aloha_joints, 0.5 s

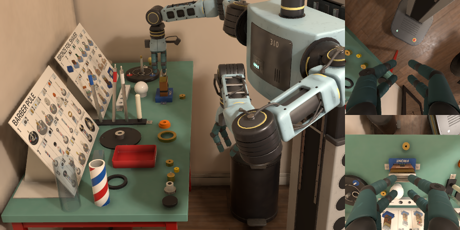R joints 101 119 -109 77 87 -80 -106, 173 -706 133, 0 0 -100, 43 90 0, 21, tips 18 -19 131, 19 18 131, -19 18 131, -19 -19 131. L joints 75 17 -94 131 74 -93 50, 233 0 158, 0 0 -100, -44 90 0, 22, tips 19 19 131, 19 -20 131, -19 -19 131, -19 19 131. Torso joints 713. Base. Camera 822 1059 906, -32 -82 -47, -92 39 -5
[1.311, 0.305, -1.641, 2.290, 1.285, -1.621, 0.870, 0.20, 0.019, 0.019, 0.131, 0.019, -0.020, 0.131, -0.019, -0.019, 0.131, -0.019, 0.019, 0.131, 1.767, 2.073, -1.911, 1.339, 1.517, -1.390, -1.844, 0.19, 0.018, -0.019, 0.131, 0.019, 0.018, 0.131, -0.019, 0.018, 0.131, -0.019, -0.019, 0.131, 0.713, 0.000, 0.000, 0.000]

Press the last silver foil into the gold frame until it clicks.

[1.312, 0.291, -1.638, 2.277, 1.291, -1.625, 0.870, 0.20, 0.019, 0.020, 0.131, 0.019, -0.020, 0.131, -0.019, -0.019, 0.131, -0.019, 0.019, 0.131, 1.782, 2.052, -1.976, 1.299, 1.536, -1.334, -1.857, 0.07, 0.018, -0.012, 0.128, 0.019, 0.007, 0.127, -0.019, 0.006, 0.127, -0.019, -0.007, 0.127, 0.713, 0.000, 0.000, 0.000]
